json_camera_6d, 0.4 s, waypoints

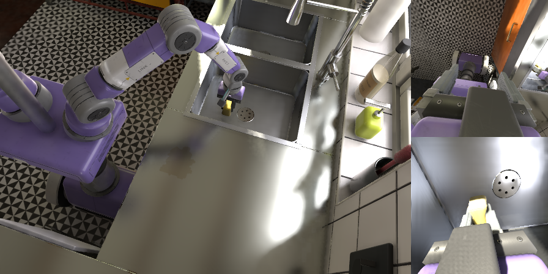R 93 -125 1186, -4 47 88, 95 28 -11, 28. L -305 -493 970, -4 48 88, 95 28 -11, 94. Camera 1780, 4 -48 -88
{"right": {"position": [0.093, -0.125, 1.186], "rotation": [0.301, -0.833, 0.464, 0.953, 0.284, -0.108], "gripper": 0.028}, "left": {"position": [-0.305, -0.493, 0.970], "rotation": [0.301, -0.833, 0.464, 0.953, 0.283, -0.111], "gripper": 0.094}}

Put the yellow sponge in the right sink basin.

{"right": {"position": [0.091, -0.108, 1.216], "rotation": [0.300, -0.834, 0.463, 0.953, 0.282, -0.110], "gripper": 0.026}, "left": {"position": [-0.305, -0.493, 0.970], "rotation": [0.301, -0.833, 0.464, 0.953, 0.283, -0.110], "gripper": 0.094}}
